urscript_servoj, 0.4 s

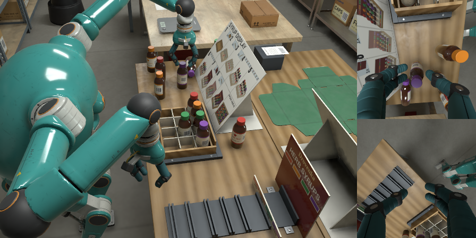R joints 144 125 -89 130 115 -106 -101, 311 -399 191, 0 0 -100, -76 66 0, 35, tips 0 -27 146, 12 25 147, -12 25 146. L joints 134 73 -92 102 -69 87 -133, 510 198 154, 0 -1 -100, -99 15 0, 36, tips 0 27 145, 12 -26 146, -12 -27 147. Torso joints 365. Base. Camera 291 -908 856, 13 73 -67, 99 -17 1
servoj([2.5198, 2.1825, -1.5603, 2.2763, 2.0037, -1.8559, -1.7651]) # right
rq_move(185) # right
set_thumb([0.000, -0.027, 0.146]) # right
set_index([0.012, 0.025, 0.147]) # right
set_middle([-0.012, 0.025, 0.146]) # right
servoj([2.3453, 1.2828, -1.5970, 1.7837, -1.2007, 1.5250, -2.3230]) # left
rq_move(181) # left
set_thumb([0.000, 0.027, 0.145]) # left
set_index([0.012, -0.026, 0.146]) # left
set_middle([-0.012, -0.027, 0.147]) # left
set_torso([0.365])
set_base([0.000, 0.000, 0.0000])

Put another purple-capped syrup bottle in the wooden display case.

servoj([2.5191, 2.1834, -1.5612, 2.2752, 2.0027, -1.8555, -1.7674]) # right
set_index([0.012, 0.025, 0.146]) # right
servoj([2.2844, 1.3652, -1.6011, 1.7956, -1.2420, 1.5046, -2.4041]) # left
rq_move(185) # left
set_thumb([0.000, 0.025, 0.145]) # left
set_index([0.012, -0.024, 0.146]) # left
set_middle([-0.012, -0.024, 0.147]) # left
set_base([0.000, 0.000, -0.0003])
